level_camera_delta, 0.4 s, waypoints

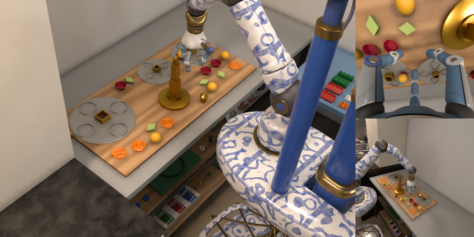R 93 1101 1405, -1 100 1, -99 -1 -15, 55, tips 0 -35 147, 31 17 147, -31 18 146. Base. Camera 1188, 3 71 71, 100 -4 0

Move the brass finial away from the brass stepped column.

R542504371499500499501t500500500i500500500m500500500 B500500500
